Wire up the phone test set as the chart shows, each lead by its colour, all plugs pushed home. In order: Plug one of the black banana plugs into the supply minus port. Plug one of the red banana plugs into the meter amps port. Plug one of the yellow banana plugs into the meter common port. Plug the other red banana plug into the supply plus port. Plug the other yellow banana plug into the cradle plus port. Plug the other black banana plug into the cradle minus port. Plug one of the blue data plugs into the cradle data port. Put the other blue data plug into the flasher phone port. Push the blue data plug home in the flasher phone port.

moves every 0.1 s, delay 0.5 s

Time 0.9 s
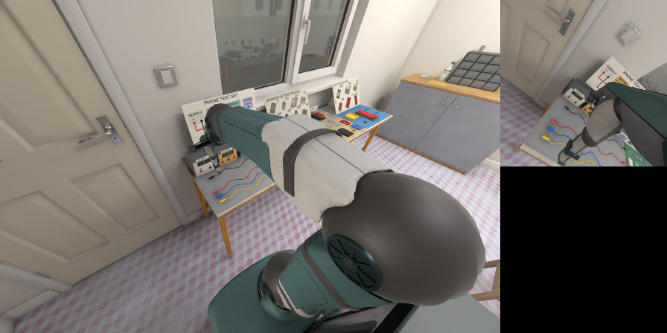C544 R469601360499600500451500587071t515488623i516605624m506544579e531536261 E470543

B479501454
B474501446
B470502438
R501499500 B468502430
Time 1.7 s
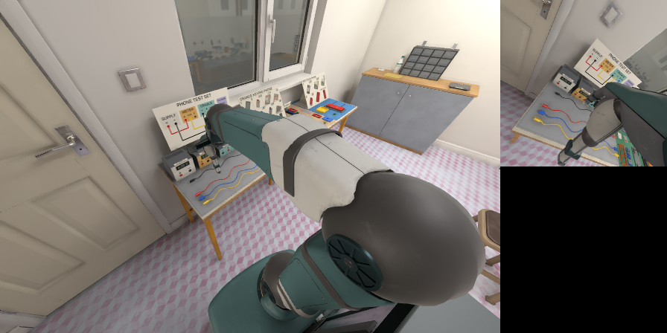C544 R469602360499600499451500587072t515488623i516605624m506544574e530536263 E470543

B466502428
B468502432
B470502437
B474502444
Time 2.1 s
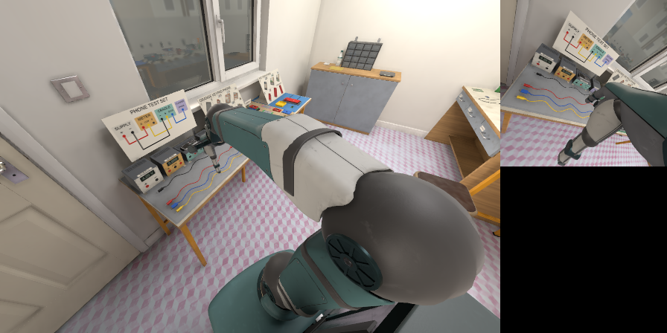C544 R469601360499600500451500587072t515488623i516605624m506544574e530536263 E470543

B479501454
B483501465
B488501476
R500500499 B494501487
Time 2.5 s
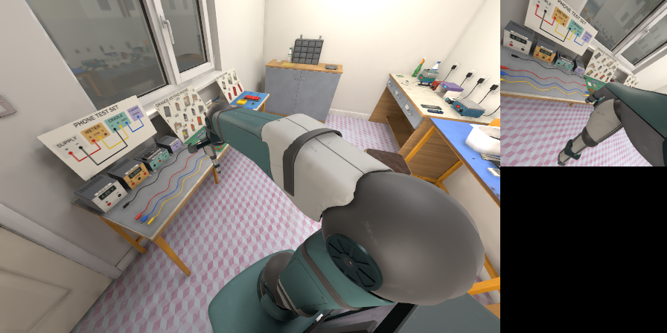C544 R469601360499600500451500587072t515488623i516605624m506544574e530536263 E470543

B501501495
B509501496
B519500493
B529500488
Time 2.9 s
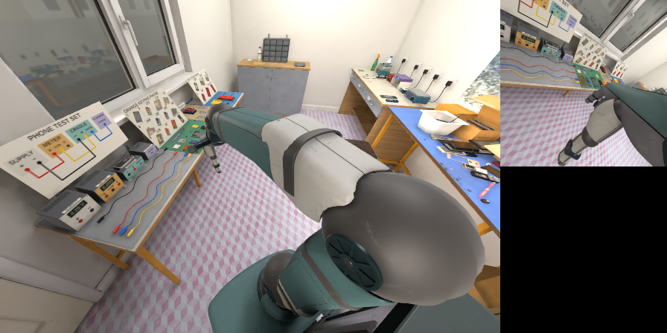C544 R469601360499600500451500587072t515488623i516605624m506544574e530536262 E470543

B538500485
B545500482
R499500501 B552499479
B559499478
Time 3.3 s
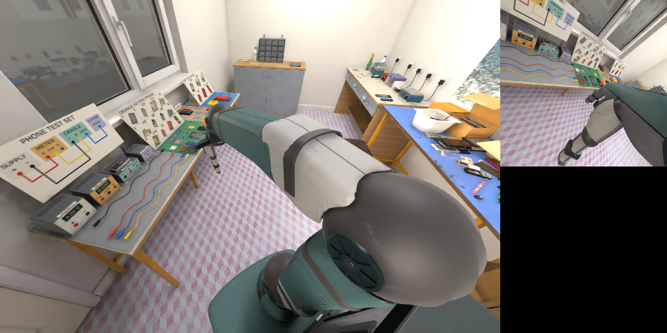C543 R469601360499600500451500587072t515488623i516605624m506544574e531536262 E470543

B564499478
B567498477
B568498476
R501500500 B568498477
